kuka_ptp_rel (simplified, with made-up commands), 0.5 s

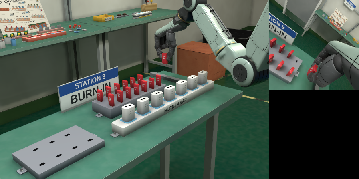R joints 34 16 114 9 -94 -11, 565 -268 154, 1 0 -100, 94 -33 1, 7, tips 20 38 148, 21 75 150, 8 53 77, -13 50 69. Torso joints 677. Camera 119 976 540, 40 -84 -38, -91 -42 -3

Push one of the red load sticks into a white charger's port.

PTP_REL {A1 13.89, A2 -6.06, A3 8.83, A4 7.66, A5 -4.99, A6 -9.28}
GRIP(0.0)
